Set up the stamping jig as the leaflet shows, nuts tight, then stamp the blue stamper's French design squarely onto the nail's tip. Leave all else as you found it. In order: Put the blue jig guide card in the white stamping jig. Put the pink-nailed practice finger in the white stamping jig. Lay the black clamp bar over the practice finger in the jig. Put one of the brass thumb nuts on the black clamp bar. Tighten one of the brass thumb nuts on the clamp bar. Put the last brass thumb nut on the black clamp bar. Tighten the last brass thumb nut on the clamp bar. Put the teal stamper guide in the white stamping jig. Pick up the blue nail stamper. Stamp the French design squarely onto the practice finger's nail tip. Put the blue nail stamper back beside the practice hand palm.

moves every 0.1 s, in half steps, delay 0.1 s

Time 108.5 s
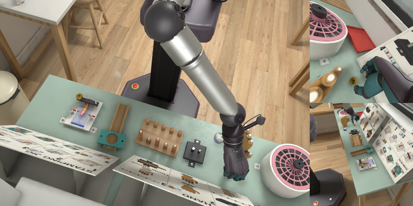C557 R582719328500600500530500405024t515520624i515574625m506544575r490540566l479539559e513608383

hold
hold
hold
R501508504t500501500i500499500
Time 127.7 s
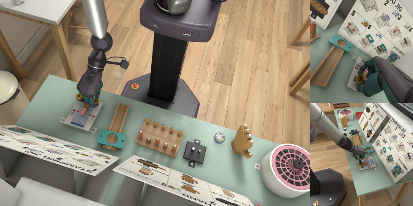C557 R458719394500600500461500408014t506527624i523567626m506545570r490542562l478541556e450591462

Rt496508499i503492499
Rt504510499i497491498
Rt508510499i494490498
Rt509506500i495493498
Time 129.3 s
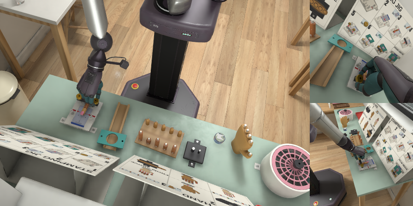C557 R458719394500600500461500408013t514528624i515566626m506545570r490542562l478541556e450591462

Rt491500500i509500500
Rt486505500i513496500
Rt487508500i513493500
Rt493509499i507492499
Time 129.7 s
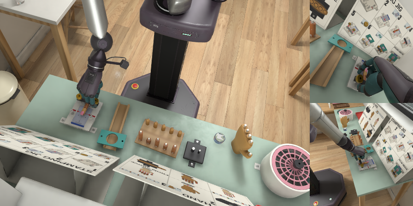C557 R458719394500600500461500408013t504528625i526566626m506545570r490542562l478541556e450591462

Rt501510499i499491499
Rt507510499i494490498
Rt508509499i494490498
Rt509506500i496494498
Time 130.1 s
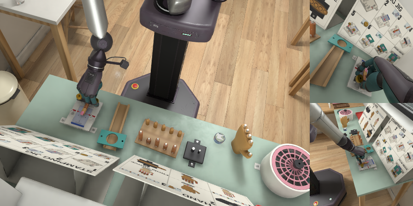C557 R458718394500600500461500408001t501536624i528558625m506545570r490542562l478541556e450591462

Ri496494497
Rt510505499i495495497
Rt511505498i494494497
Rt511506497i493494497
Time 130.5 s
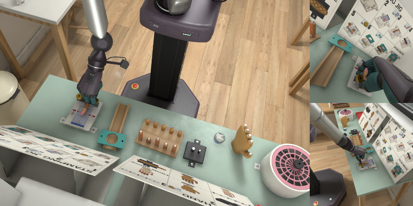C557 R458718394500600500461500408004t503534625i526560625m506545570r490542562l478541556e450591462

Rt511507497i494493497
Rt510509497i495492497
Rt509509497i496491497
hold
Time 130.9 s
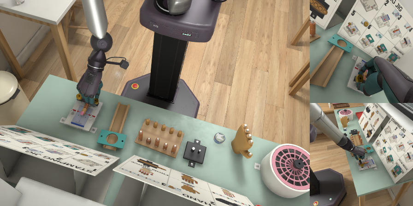C557 R457719394500600500461500408010t511530624i518564625m506545570r490542562l478541556e450591462

Rt502498500i498502500
Rt500495500i499505500
Rt498496500i501504500
Rt493498500i506502500
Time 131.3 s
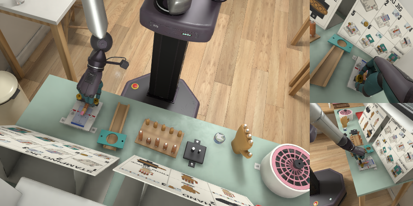C557 R458719394500600500461500408014t514527624i515567625m506545570r490542562l478541556e450591462

Rt488503500i512497500
Rt486507500i514494500
Rt491508500i510492500
Rt498509500i502492499
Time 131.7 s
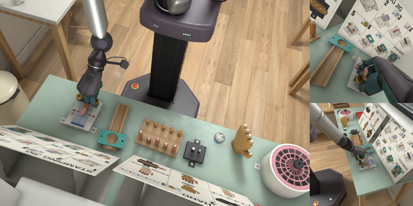C557 R458719394500600500461500408010t501529624i529564625m506545570r490542562l478541556e450591462

Rt505510499i496490498
Rt508511499i493490497
Rt509506499i495493498
Ri496494498
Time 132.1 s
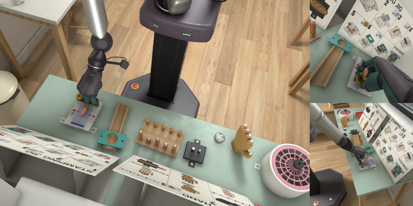C557 R458719394500600500461500408001t501536624i528558625m506545570r490542562l478541556e450591462

Rt510505499i496494498
Rt510506499i495494498
Rt511506498i494494497
Rt511507498i494494497
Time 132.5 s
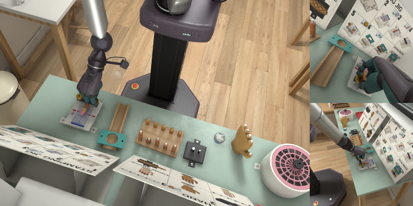C557 R458718394500600500461500408005t505533624i525561626m506545570r490542562l478541556e450591462

Rt511508497i494493497
Ri495492497
Rt508510497
Rt503499500i498501500
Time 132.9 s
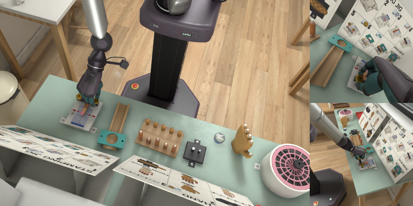C557 R457719394500600500461500408010t512530624i517564625m506545570r490542562l478541556e450591462

Rt502496500i499504500
Rt500496500i499505500
Rt496497500i504503500
Rt489501500i509499500
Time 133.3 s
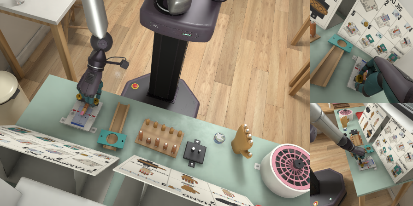C557 R458719394500600500461500408015t514526624i516568625m506545570r490542562l478541556e450591462

Rt486505500i514494500
Rt487508500i512492500
Rt495509499i505492499
Rt503510499i498491498
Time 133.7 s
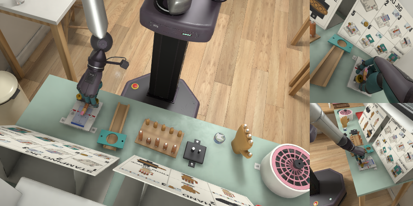C557 R458719394500600500461500408008t499531625i530562626m506545570r490542562l478541556e450591462

Rt508511499i494490498
Rt510506500
Ri495494498
Rt509505499
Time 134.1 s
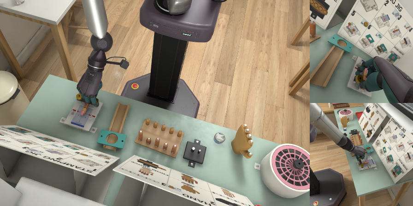C557 R458718394500600500461500408002t501535624i528558626m506545570r490542562l478541556e450591462

Rt510506498i495494497
Rt510506498i494494497
Rt511507498i494494497
Rt511507498i494493497
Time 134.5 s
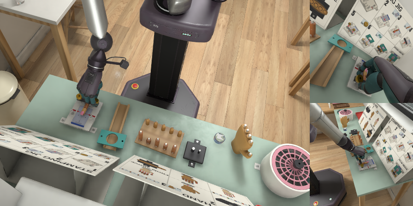C557 R458719394500600500461500408006t506532624i523562626m506545570r490542562l478541556e450591462

Rt510509497i495492497
R503500501t509510497i496491497
Rt504500500i497500500
Rt502497500i498503500
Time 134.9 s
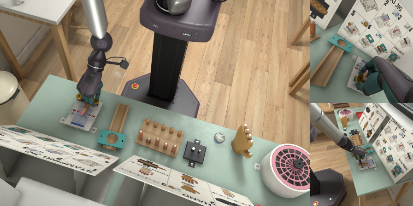C557 R457719394500600500461500408010t513530624i516564625m506545570r490542562l478541556e450591462

Rt501496500i499505500
Rt498497500i502503500
Rt492499500i507501500
Rt487504500i513496500
